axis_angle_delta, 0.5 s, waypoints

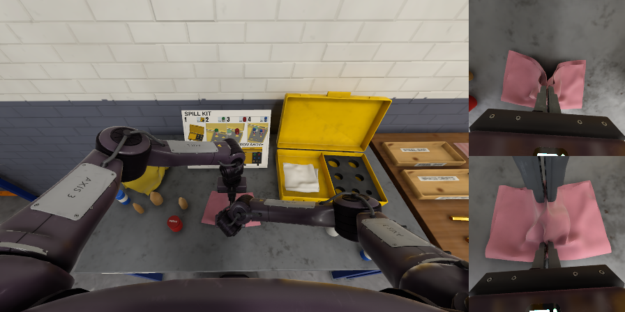R 400 15 17, 37 0 -93, 0 -100 0, 5. L 476 9 81, -2 0 -100, 0 -100 0, 3. Base. Head 0 52. Camera 132 0 797, 62 0 -79, 0 -100 0

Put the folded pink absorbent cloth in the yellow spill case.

right position: -0.8 -0.1 2.2; rotation: -0.28 -0.96 -0.07 0.5; gripper: 0.7
left position: 0.5 0.0 0.1; rotation: -0.03 1.00 -0.01 0.6; gripper: 0.0
base: 0.0 0.0 0.0
